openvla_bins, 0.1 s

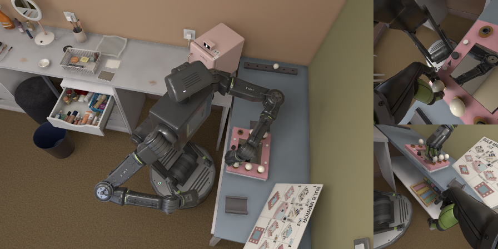R 14 363 1374, -3 24 97, 97 -21 8, 26, tips 15 18 124, 15 75 126, 6 43 74, -10 40 66, -21 39 59. L 269 209 1440, 32 62 72, 81 23 -55, 29, tips 18 -23 125, 23 -67 126, 6 -67 126, -10 -42 56, -22 -42 51. Base. Camera 1441, 0 -49 -87

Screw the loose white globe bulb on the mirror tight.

128 128 128 128 128 128 70 128 128 128 128 128 128 128 128 128 128 128 128 128 128 128 128 128 128 128 128 128 93 128 130 128 128 126 128 128 126 128 128 128 128 128 128 128 128 128 128
